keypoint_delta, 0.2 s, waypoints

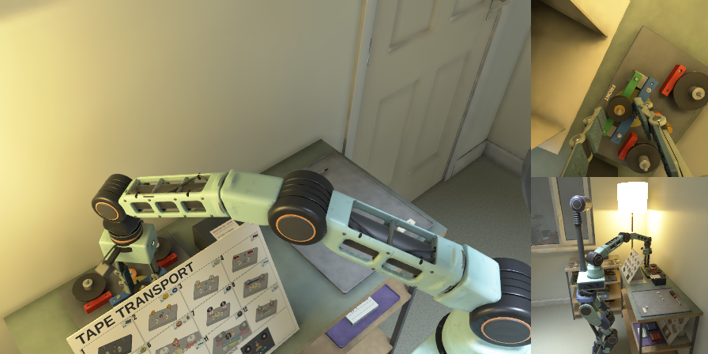R -273 942 630, 0 100 0, -99 0 11, 51. Base. Camera 1056, 0 70 72, 100 0 0

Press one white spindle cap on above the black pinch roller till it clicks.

R513479513474500504524500498 B500500500
